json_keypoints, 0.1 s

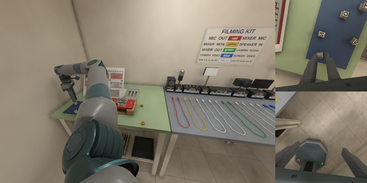R 513 -95 258, 0 0 -100, 0 -100 0, 128. L -49 918 58, 0 -2 -100, -23 -97 2, 23. Base. Head 60 31. Camera 98 82 527, 43 74 -51, 86 -50 0
{"right": {"points": [513.0, -94.6, 377.8, 512.9, -20.6, 257.8, 512.8, -168.6, 257.8]}, "left": {"points": [-49.7, 920.5, 177.6, -54.2, 897.4, 58.0, -44.5, 939.0, 57.2]}, "base": [0.0, 0.0, 0.000], "head": [1.045, 0.535]}

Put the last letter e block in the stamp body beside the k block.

{"right": {"points": [513.8, -95.5, 377.2, 513.8, -21.4, 257.3, 513.7, -169.4, 257.2]}, "left": {"points": [-53.7, 924.3, 167.4, -59.3, 903.7, 47.4, -47.5, 944.7, 47.4]}}
